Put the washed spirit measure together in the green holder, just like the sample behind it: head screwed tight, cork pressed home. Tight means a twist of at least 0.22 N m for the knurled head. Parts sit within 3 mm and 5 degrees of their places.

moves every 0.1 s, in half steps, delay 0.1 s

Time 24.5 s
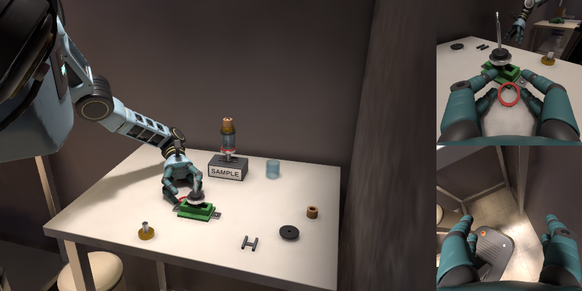C525 R503647346530578555577514438112t519434631i519566631m481566631r481434631e430562285 L475629453528529409404500471037t519527631i519474631m481472632r481527632e421564460

L495406496500474500500m500501499
L495384496500466500500e360496483
L497376492498462499500m500502499r500499500
L500384483497458497500
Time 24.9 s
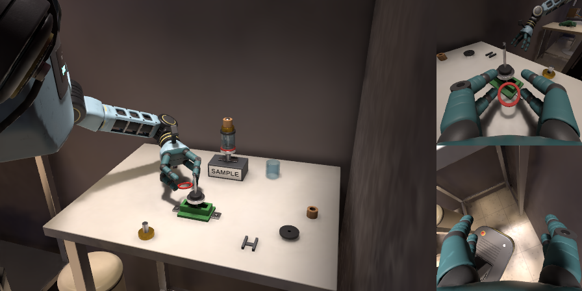C525 R503647346530578555577514438112t519434631i519566631m481566631r481434631e430562285 L476616453539531413409500459037t519527631i519474631m481472631r481527631e401566457

L508400475497454497500
L517422464497452497500
L522444455496450499500r500498500
L524468451496450499500
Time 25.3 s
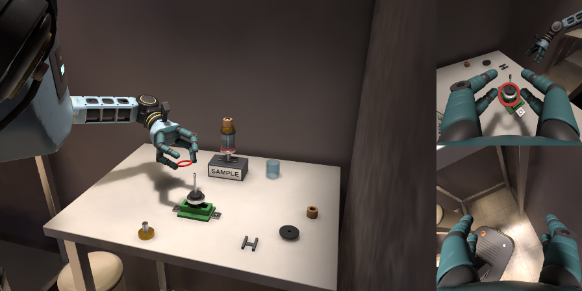C525 R502647346530578555577514438112t519434631i519566631m481566631r481434631e430562285 L477599450559531426422500438037t519527631i519474631m481473631r481527631e383563450

L526488452497448497500
L522512457499450497500m500502500
L518536466499452497500
L510562476498456499500
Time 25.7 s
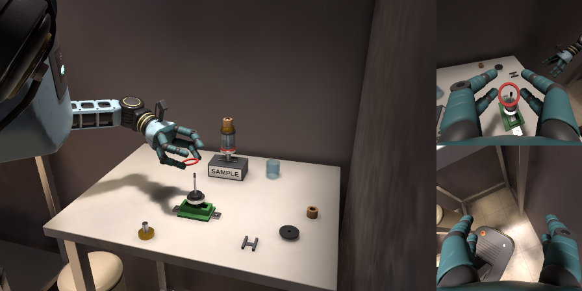C525 R502647346530578555577514438112t519434631i519566631m481566631r481434631e430562285 L482596443578530445443500418037t519527631i519474631m481473631r481527631e375564435

L506580485500460500500
L502580490500466500500
L500566494502472501500
L499542497m500501500r500498499
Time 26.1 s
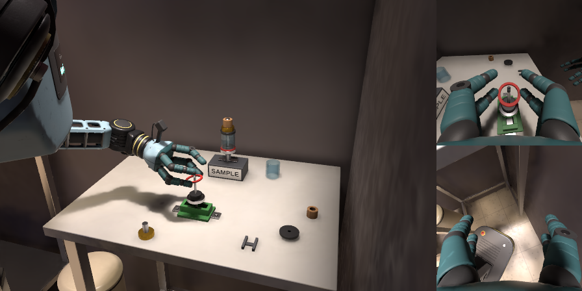C525 R502647346530578555577514438112t519434631i519566631m481566631r481434631e430562285 L484607440589529465463500407037t519527631i519474631m481474631r481527631e375565421

hold
L500508500m500502500
L500502500500498500500
hold
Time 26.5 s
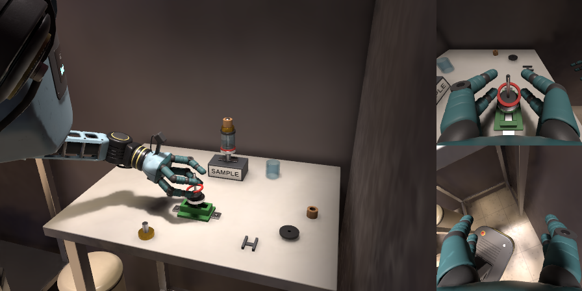C525 R502647346530578555577514438112t519434631i519566631m481566631r481434631e430562285 L484613440591530472470500405037t519527631i519474631m481472631r481528631e376565417

Lm500504500r500496499
hold
hold
Lm500505499
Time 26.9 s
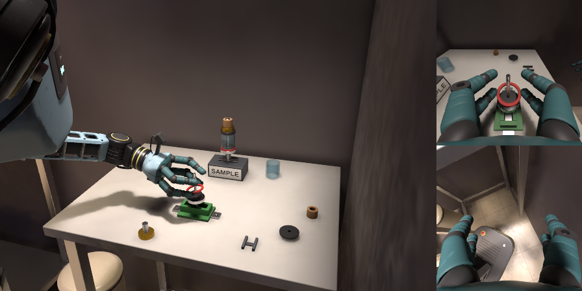C525 R502647346530578555577514438112t519434631i519566631m481566631r481434631e430562285 L484613440591530472471500404037t519527631i519474631m481472632r481528631e376565416

L501500503r500495500
Lm500506498
hold
Lr500494499
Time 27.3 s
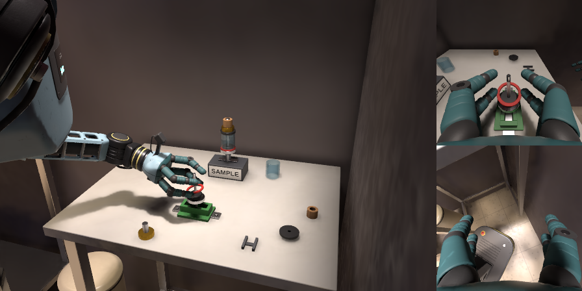C525 R502647346530578555577514438112t519434631i519566631m481566631r481434631e430562285 L484613440591530472471500404037t519527631i519474631m481472632r481528631e376565416

Lm500506499
Lm500506499r500493499
hold
L500502500r500492498
L499508502m500507499
L499512502
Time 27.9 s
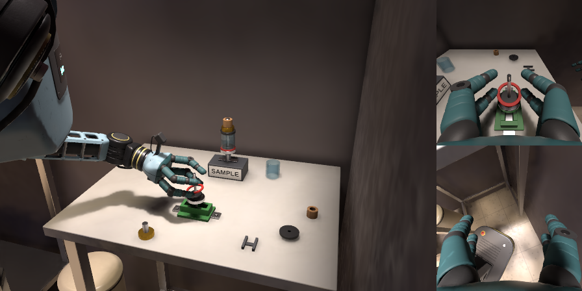C525 R502647346530578555577514438112t519434631i519566631m481566631r481434631e430562285 L484613440591530472471500404037t519527631i519474631m481472631r481528631e376565417

L499514502r500492498
L500512500
L501510498m500508498
L501510498
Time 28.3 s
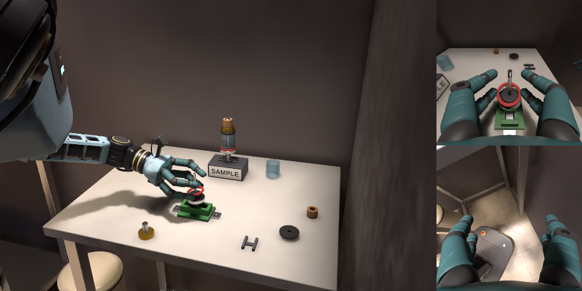C525 R502647346530578555577514438112t519434631i519566631m481566631r481434631e430562285 L484615441591529472471500404037t519527631i519474631m481472631r481527631e377566417

L501512498m500509498r500492498
L500512500
L500512500m500509498
L499510502r500491498
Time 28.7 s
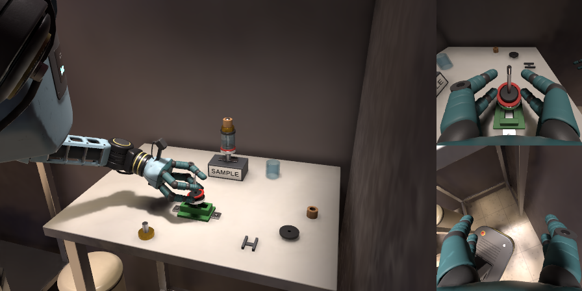C525 R502647346530578555577514438112t519434631i519566631m481566631r481434631e430562285 L484617440591529472471500404037t519527631i519474631m481472631r481528631e378566416

Lm500510498
hold
L500502500
Lr500490498
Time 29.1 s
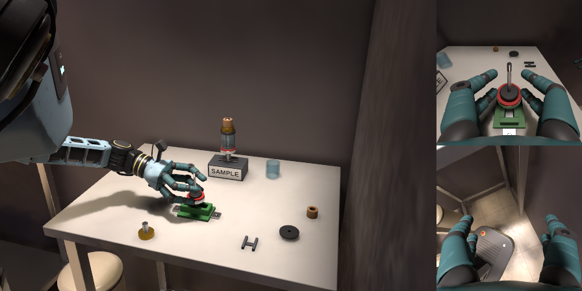C525 R502647346530578555577514438112t519434631i519566631m481566631r481434631e430562285 L484618440591529472471500404037t519527631i519474631m481472631r481528631e378567416

Lm500510498
hold
Lt500506500i500494500m500505499r500496499
Lt500508500i500492500m500502499r500499499
Lm500501499r500500499
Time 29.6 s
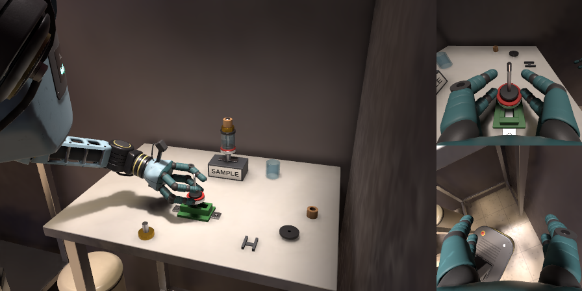C525 R502647346530578555577514438112t519434631i519566631m481566631r481434631e430562285 L484618440591530472471500404039t519528631i519473631m481472631r481528631e379567416

Li500496500m500500499r500500499
Lt500501500m500499499r500501500
Lm500498499r500502500
Lm500497500r500502500
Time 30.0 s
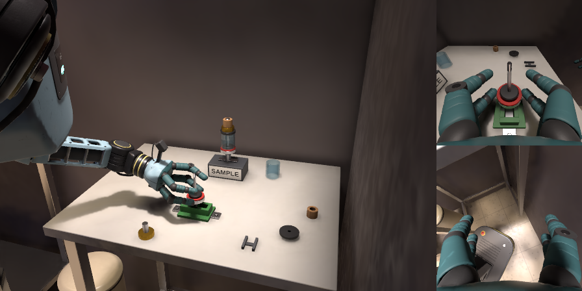C525 R502647346530578555577514438112t519434631i519566631m481566631r481434631e430562285 L484618440591530472471500404052t519534631i519466631m481471630r481530630e379567416

Lm500496500r500503500
Lm500496501r500503501
hold
hold
L500478500t500501500i500498500m500498500r500502500
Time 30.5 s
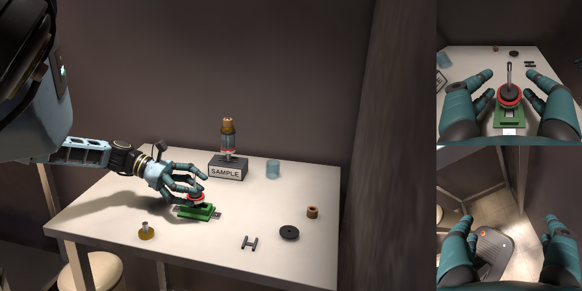C525 R502647346530578555577514438112t519434631i519566631m481566631r481434631e430562285 L484618440591530472471500404052t519534631i519466631m481466631r481533631e379567416

L500456500499498502500r500502500
L500422500500494504500
L503398499501488507500
L509386504503484508500
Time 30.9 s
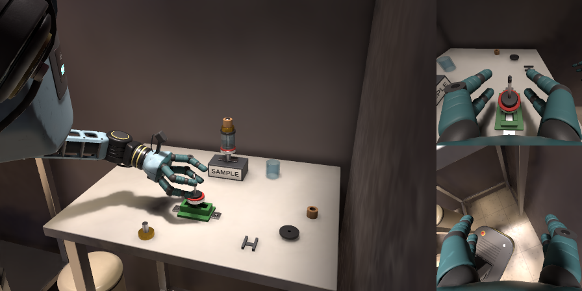C525 R502647346530578555577514438112t519434631i519566631m481566631r481434631e430562285 L484610441591532474473500404054t519535631i519465631m481465631r481535631e375565416

L522388511503482510500
L544402531503480510500e509508504
L566422550502478512500
L588446570502476512500
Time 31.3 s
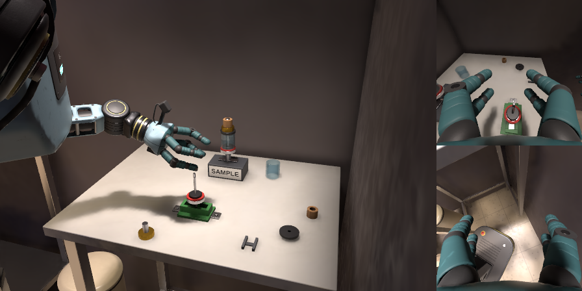C525 R502647346530578555577514438112t519434631i519566631m481566631r481434631e430562285 L488593443591538484483500402054t519535631i519465631m481465631r481535631e370562417

L601464581501474513500
L609478589502472516500
L611486590502472516500
L611490590500472517500
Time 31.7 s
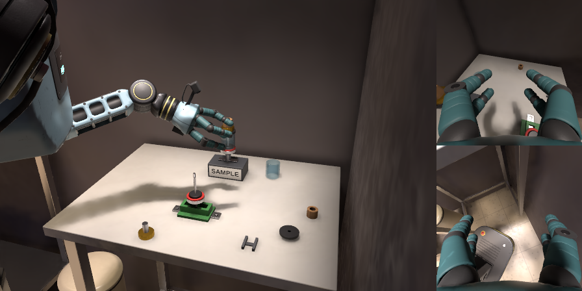C525 R502647346530578555577514438112t519434631i519566631m481566631r481434631e430562285 L505587457589545497496500400054t519535631i519465631m481465631r481535631e387571421

L611492590500472517500
L611492590500472517500
L611498590500472517500
L604510585498472516500
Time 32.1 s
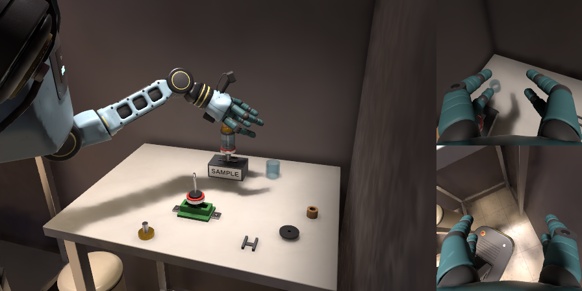C525 R503647346530578555577514438112t519434631i519566631m481566631r481434631e430562285 L523586473584553510512500401054t519535631i519464631m481465631r481535631e411575428

L593528574498474516500
L572552557498476514500
L550576537498478514500
L525600519497478512500
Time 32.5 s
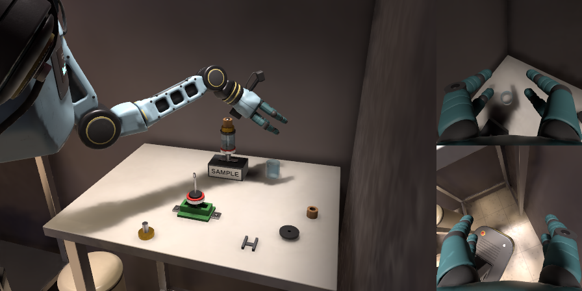C525 R503647346530578555577514438112t519434631i519566631m481566631r481434631e430562285 L537590485578560519524499403054t519535631i519464631m481465631r481535631e431572434

L510612506497480512500
L502604501498484510500
L499584497499488508500
L497554497
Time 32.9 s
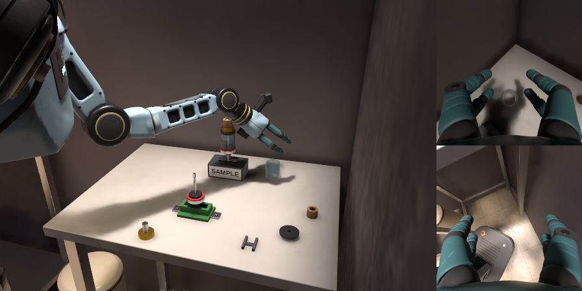C525 R503647346530578555577514438112t519434631i519566631m481566631r481434631e430562285 L540609488570566527536500407054t519535631i519464631m481465631r481535631e437570433

L497526497499496502500
L497510497499498502500
hold
hold
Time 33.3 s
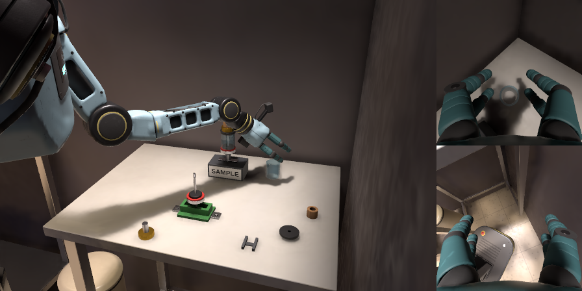C525 R503647346530578555577514438112t519434631i519566631m481566631r481434631e430562285 L540614488568567529539500408054t519535631i519464631m481465631r481535631e438569432

hold
L496512499
L496526499
L496534499
L496534499
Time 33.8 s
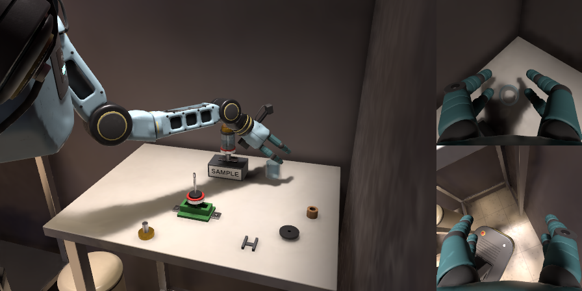C525 R503647346530578555577514438112t519434631i519566631m481566631r481434631e430562285 L540615488568567529539500408054t519535631i519464631m481465631r481535631e438569432

L496530499
L496526499t500494500i500506500m500506500r500494500
L498518499t500488500i500512500m500512500r500488500
L498510499t500488500i500512500m500512500r500488500
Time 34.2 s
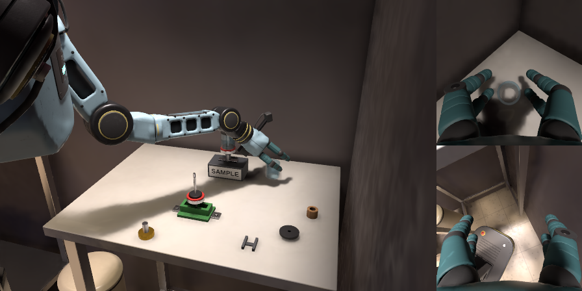C525 R503647346530578555577514438112t519434631i519566631m481566631r481434631e430562285 L540621488568567529539500408053t519534631i519465631m481465631r481534631e438569432

Lt500489500i500512500m500512500r500488500
Lt500494500i500505500m500499500r500499500
Li500505500m500499500r500500499
Lt500497498i500504498m500507498r500491497
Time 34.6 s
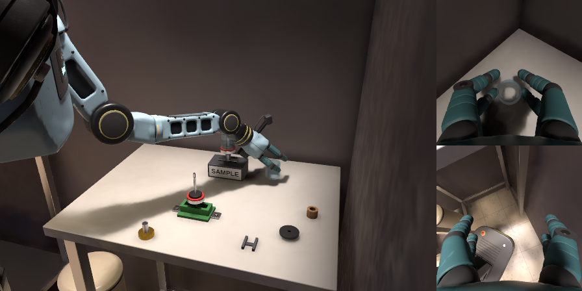C525 R503647346530578555577514438112t519434631i519566631m481566631r481434631e430562285 L540622488568567529539500408026t519520631i519478631m481473632r481527632e439569433

Lt500492497i500512496m500517496r500482495
Lt500487494i500520491m500526491r500474491
Lt500488495i500519492m500527490r500473490
Li500512495
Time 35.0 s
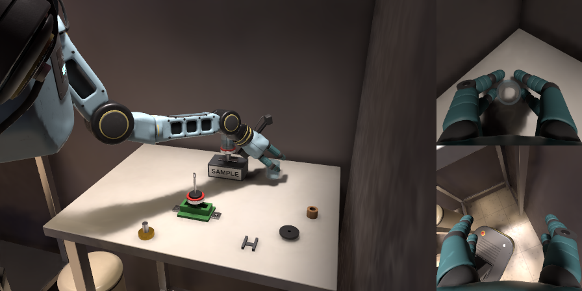C525 R503647346530578555577514438112t519434631i519566631m481566631r481434631e430562285 L540623488568567529539500408007t519512628i519489628m481474631r481525631e439569433

L496498499t500497499i500505498
Lt500503502i500496502m500517495r500482495
Lt500509504i500487505m500507499r500493499
Lt500509503i500486505m500506499r500494499
Lt500502500i500496501m500513496r500486496
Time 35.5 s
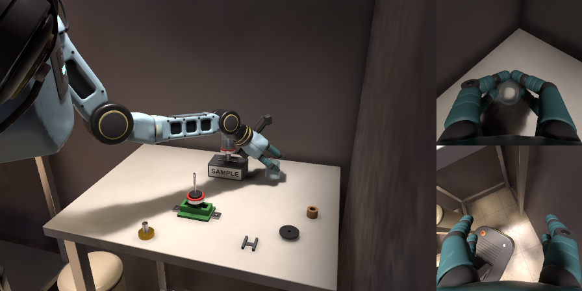C525 R503647346530578555577514438112t519434631i519566631m481566631r481434631e430562285 L540623488568567529539500408003t519511628i519492627m481474631r481526631e438569433

Lt500493497i500509496m500522493r500478492
Lt500489496i500516493m500527491r500473490
L497488501m500526491r500473490
L497468501i500507497
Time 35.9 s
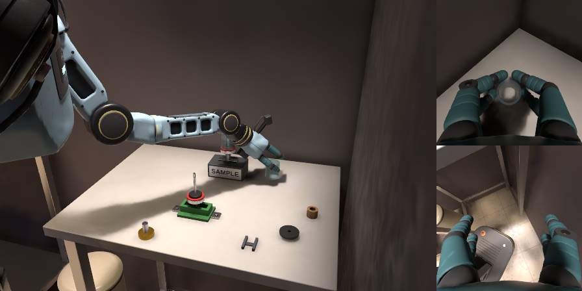C525 R503647346530578555577514438112t519434631i519566631m481566631r481434631e430562285 L540623488568567529539500408000t519509627i519493626m481474631r481525631e438569433

L498440499500504500500t500511504i500486506m500508500r500493500
L498410499500510500500m500509500r500492500
L497392497500516500500m500511499r500490499
L495386496500520500500m500513498r500488498
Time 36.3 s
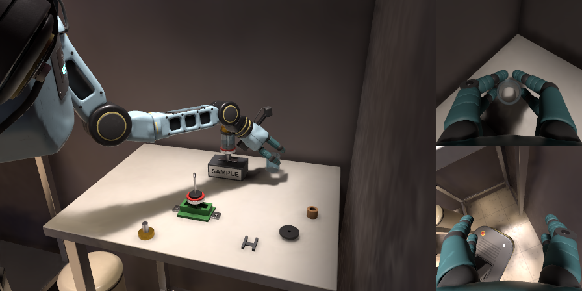C525 R503647346530578555577514438112t519434631i519566631m481566631r481434631e430562285 L540617488568567528538500407006t519512629i519491627m481474632r481526632e437570432

L487394490500522500500m500514498r500487498
L475408481501524498500m500515497r500485497e475506520
L458424466501526498500m500516496r500484496
L437440449500528500500m500517495r500482495
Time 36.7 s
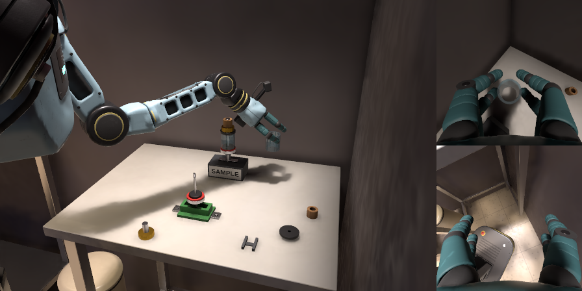C525 R503647346530578555577514438112t519434631i519566631m481566631r481434631e430562285 L538597486571567520526500403021t519519631i519482631m481475633r481526633e435570434

L420452431498530499500m500518495r500481495
L405464419498530499500m500519494r500480494
L398474411498532499500m500520493r500479493
L394480410500532500500m500522493r500477492
